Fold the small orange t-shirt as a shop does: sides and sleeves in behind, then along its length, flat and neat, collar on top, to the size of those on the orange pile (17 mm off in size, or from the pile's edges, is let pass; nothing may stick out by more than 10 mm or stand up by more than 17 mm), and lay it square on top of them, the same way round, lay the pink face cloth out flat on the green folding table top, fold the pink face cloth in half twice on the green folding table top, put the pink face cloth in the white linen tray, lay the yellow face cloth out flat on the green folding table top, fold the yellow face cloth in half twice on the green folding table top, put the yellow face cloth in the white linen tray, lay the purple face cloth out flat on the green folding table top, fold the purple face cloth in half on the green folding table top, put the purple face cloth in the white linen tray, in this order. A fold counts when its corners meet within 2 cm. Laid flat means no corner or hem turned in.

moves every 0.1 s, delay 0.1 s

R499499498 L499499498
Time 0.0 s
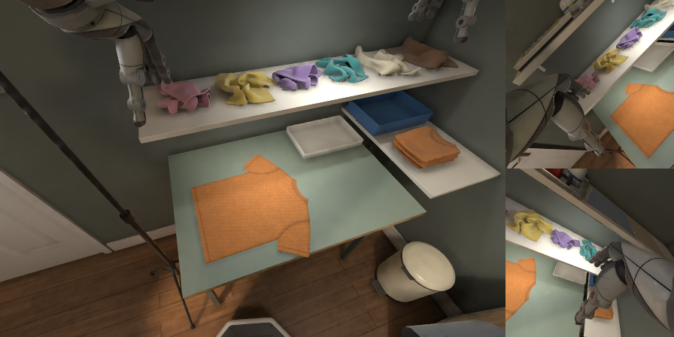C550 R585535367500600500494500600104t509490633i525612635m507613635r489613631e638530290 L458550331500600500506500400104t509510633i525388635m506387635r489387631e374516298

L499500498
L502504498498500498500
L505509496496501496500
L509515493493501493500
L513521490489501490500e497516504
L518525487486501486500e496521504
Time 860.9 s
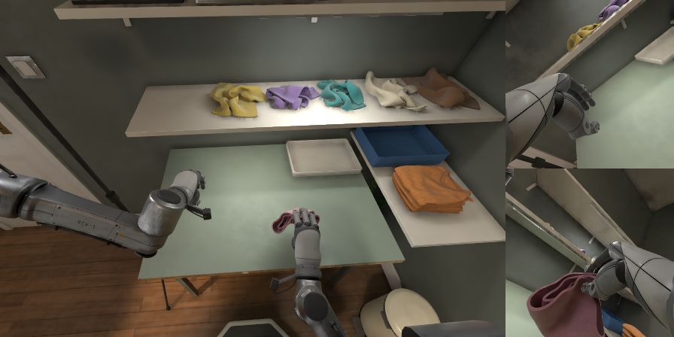C550 R534654330508545589504411545008t517539634i526563637m507563637r488555632e575639199 L456645347501596526498526404032t515474634i525425636m506425635r489425631e373571301

R511479516504507499500t502516495e501507519 L484496498508502500500
R512482516504508500500t502516495e501507522 L486496498507502500500
R513484517504509500500t502516495e500507524 L488496498507501499500
R516486518503510499500t502516495e503508527 L489497498507501499500
R519488518503511499500t502516495e499507526 L490497498507501500500
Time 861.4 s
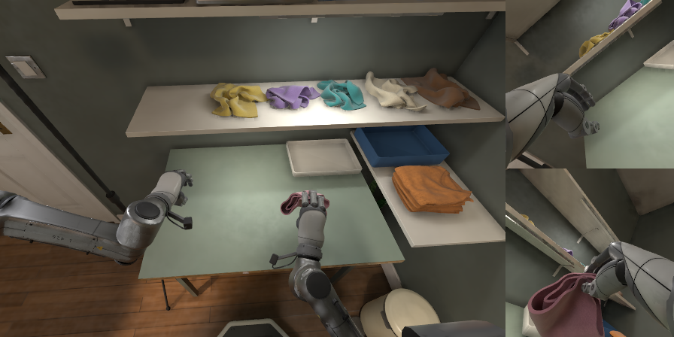C550 R541641341522539589510408538008t517539634i526563637m507563637r488555632e576643210 L446643347502591541495541409032t515474634i525425636m506425635r489425631e365570293

R522489518504512499500t502516495e499506527 L491497497506501500500
R522490517504513499500t502516495e502505529 L493497497505501500500
R521492516503512499500t502516495 L495497498505501500500
R519495514502510499500t502516495e495504520 L497498498504501499500
R515497510502508499500t502516495e499503518 L498499498503501499500
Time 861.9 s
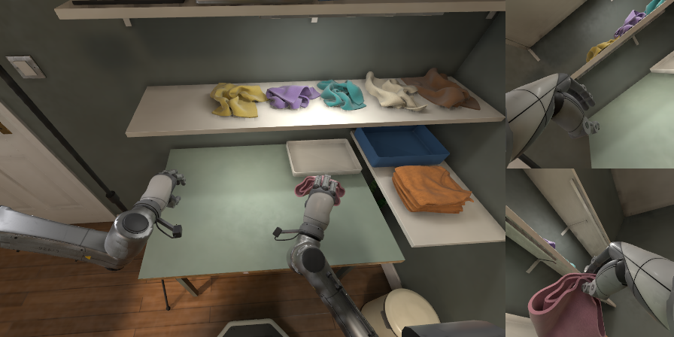C550 R553636351542533585515406529008t517539635i526563637m507563637r488555632e576646224 L441641347503586551494551414032t515474634i525425636m506425635r489425631e362570288

R510498506502506499500t502516495e500502514
R505498502t502516495
Rt502516495
Rt502516495
Rt502516495
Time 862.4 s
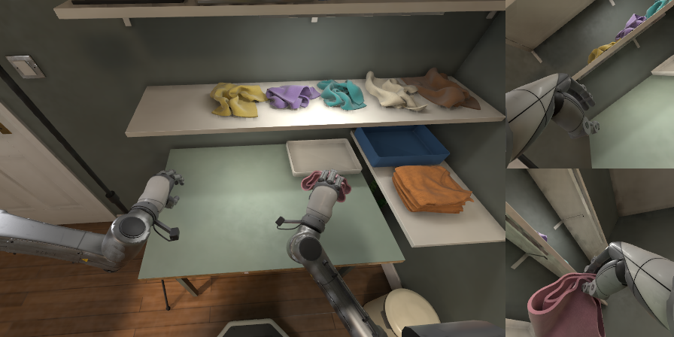C550 R558635354549530581516405526008t517539635i526562637m507563637r488555632e576646229 L441641346504585553493553416032t515474634i525425636m506425635r489425631e361571286

Rt502516495
R501500499t502516495
Rt502516495 L502498499
Rt502516495
Rt502516495 L502499499
Rt502516495
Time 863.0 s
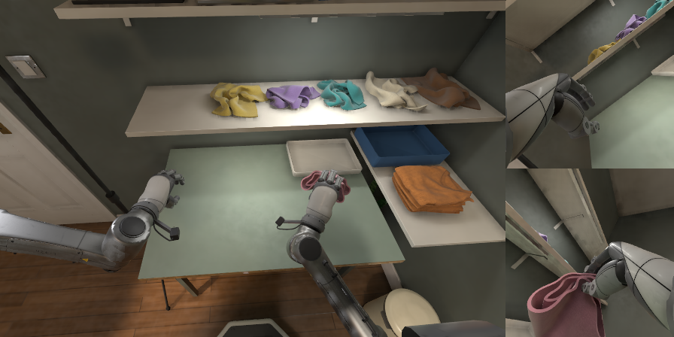C550 R558635354549531581516405526008t517539635i526562637m507563637r488555632e576646229 L441641346504585553493553416032t515474634i525425636m506425635r489425631e361571286

Rt502516495
Rt502516495
Rt502516495 B507500500
Rt502516495 B519500500
Rt502516495 B532500500
Rt502516495 B540501500
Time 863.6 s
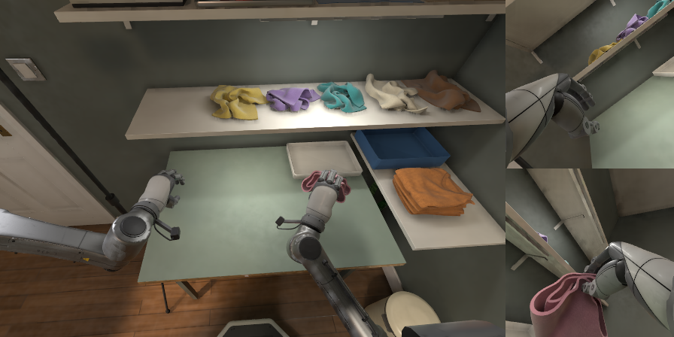C550 R557634355549530582516405525008t517539635i526562637m507563637r488555632e576647230 L441640348504584554493554416032t515474634i525425636m506425635r489425631e361571288

Rt502516495 B541501500
Rt502516495 B537500500
Rt502516494 B527500500
Rt502516494 B513500500
Rt502516495
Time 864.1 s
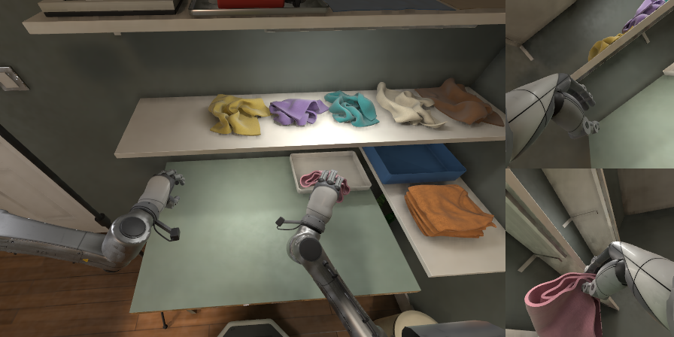C550 R558635352549531581516405526008t517539634i526562637m507563637r488555632e576646225 L441641345505585553493553415032t515474634i525425636m506425635r489425631e361570283

Rt502516495
Rt502517495
Rt502516495
Rt502516495
Rt502516495
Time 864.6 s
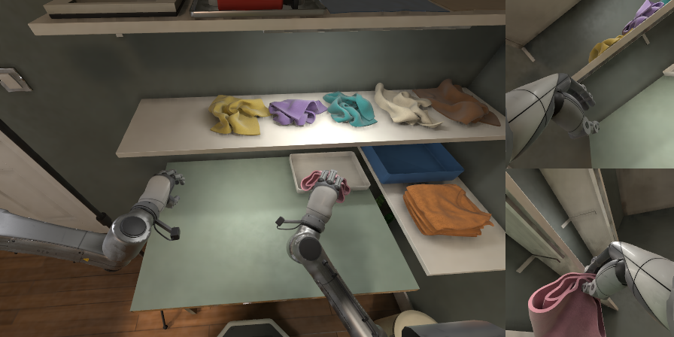C550 R558635354549530581516405526008t517539635i526562637m507563637r488555632e576646229 L441641347504585553493553416032t515474634i525425636m506425635r489425631e361571287

Rt502516495
Rt502516495
Rt502516495
Rt502516495
R501503500t502516495e500504502 L501503500e500503501
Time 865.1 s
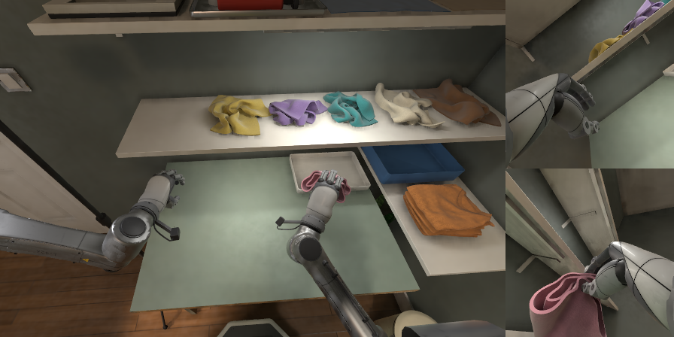C550 R558635354549530581516405526008t517539635i526562637m507563637r488555632e576646229 L441641347504585553493553416032t515474634i525425636m506425635r489425631e361571287

R501510500t502516495e500511501 L501510500e500510501
R501518499t502516495e499518501 L501517499e500518500
R501522499t502516495e499521501 L501522498e501523500
R501524498t502516495e499521501 L501524499e501524500
R501522499t502516495e499520501 L501522499e501522500
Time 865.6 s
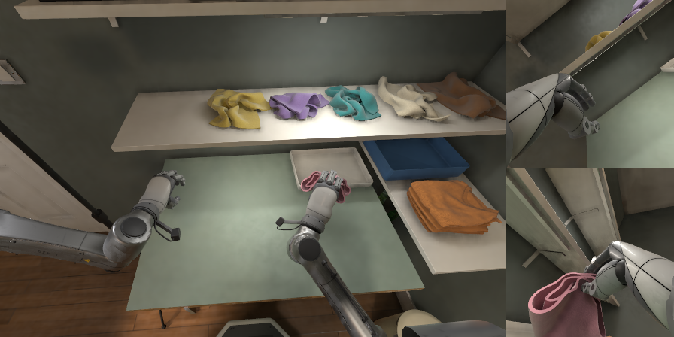C550 R558636354549530581516405526008t517539635i526562637m507563637r488555632e576645229 L441642346504585553493553416032t515474634i525425636m506425635r489425631e361570287

R501517499t502516495e500520502 L501516499e500518501
R500508499t502516495e500516502 L501508499e499511501
Rt502516495
R501499499t502516495
Rt502516495
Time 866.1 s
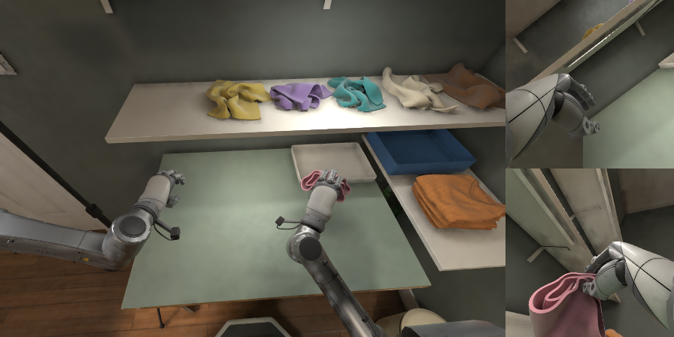C550 R557634354549531581516405526008t517539635i526562637m507563637r488555632e576647229 L441640347504585553493553416032t515474634i525425636m506425635r489425631e361571287

Rt502516495
Rt502516495
Rt502516495
Rt502516495
Rt502516495
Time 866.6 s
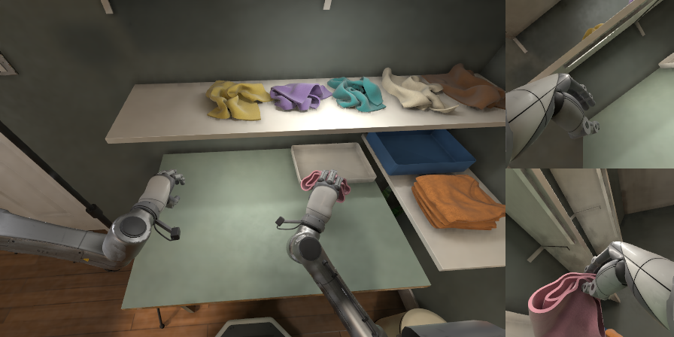C550 R557635354549531581516405526008t517539635i526562637m507563637r488555632e576646229 L441641347504585553493553416032t515474634i525425636m506425635r489425631e361571287

Rt502516495
Rt502516495
R504500502t502516495
R508501506500501500500t502516495
R511502511500502500500t502516495
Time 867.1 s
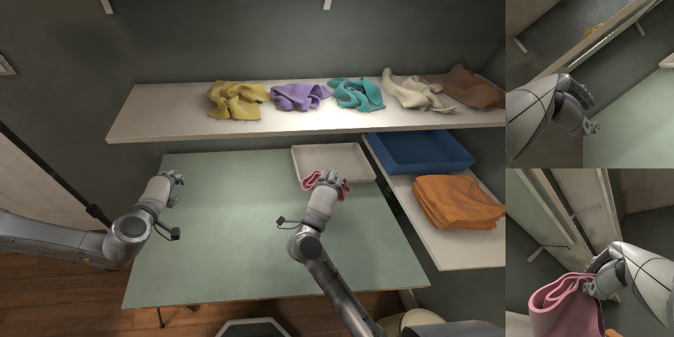C550 R559635355550530581516405526008t517539635i526562637m507563637r488555632e576646229 L441641347504585553493553416032t515474634i525425636m506425635r489425631e361571287

R514503516500503500500t502516495
R516504518500503500500t502516495
R516504518501503500500t502516495
R517503517501503500500t502516494
R516503517500503500500t502516495
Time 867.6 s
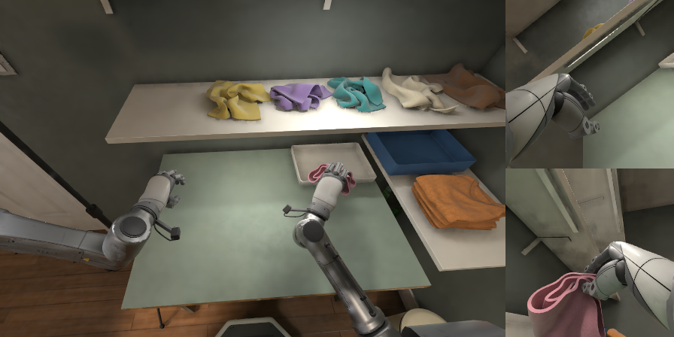C550 R566637363553530579517405525008t517539635i526562637m507563637r488555632e577647237 L441641347504585553493553416032t515474634i525425636m506425635r489425631e361571287

R516503518499503500500t502516495
R516502518500502501500t502516495
R516502518500502501500t502517495
R516502518500502500500t502517495
R516502518500502500500t502517494e506497520
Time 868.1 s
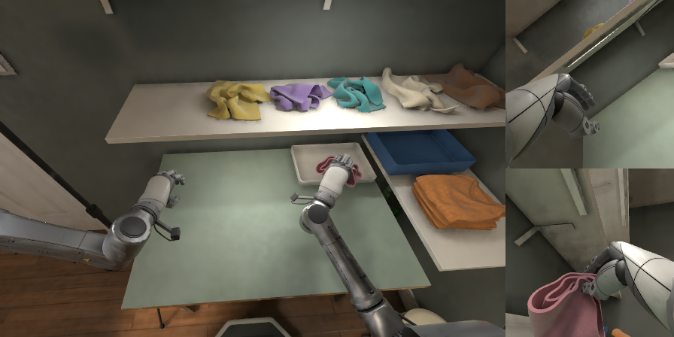C550 R575639375557530576518405524008t517539635i526562637m507563637r488555632e577646246 L441641346504585553493553416032t515474634i525425636m506425635r489425631e361571286

R516502517t502517494
R516501518500502501500t502517494
R516500520t502517494
R517500521499501500500t502517494 L500499499
R518500522499501500500t502517494
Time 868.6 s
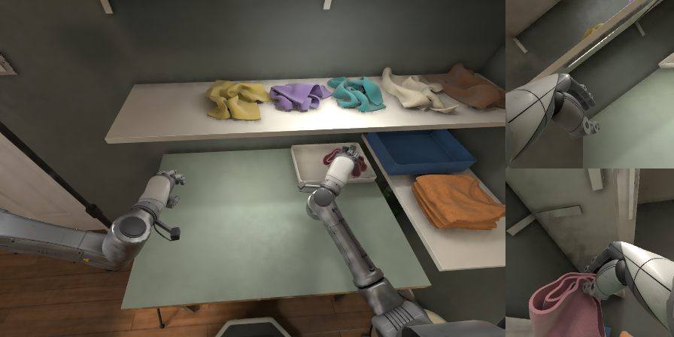C550 R584640386559531574519405524008t517539635i526562637m507563637r488555632e580644256 L441641346504585553493553416032t515474634i525425636m506425635r489425631e361571286

R519500524t502517495i497488496
R520500524500501501500t502517495
R520500525t502517494
R519500525500501501500t502517494m499491496r500498499
R519499524t502517494e505488527
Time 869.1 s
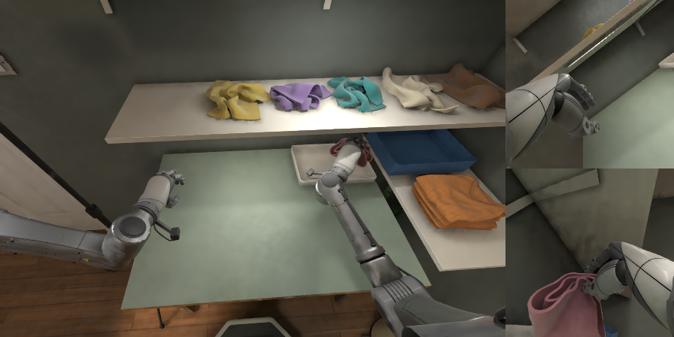C550 R593641398560531573520405524008t517539635i526562637m507563637r488555632e582641268 L441641346504585553493553416032t515474634i525425636m506425635r489425631e361571286

R519499524499501500500t502517494e506487527
R518499522t502517494
R517499521500501501500t502517494
R514500519500501501500t502517494
R512500516t502517494
